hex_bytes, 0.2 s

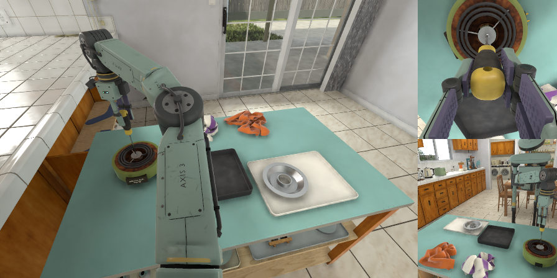R -307 381 572, 0 100 0, 13 0 99, 31. Base. Head -22 40. Camera 642, 0 64 77, 100 0 0

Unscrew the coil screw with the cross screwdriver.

7F57F4807807800D62FFF800800800800800
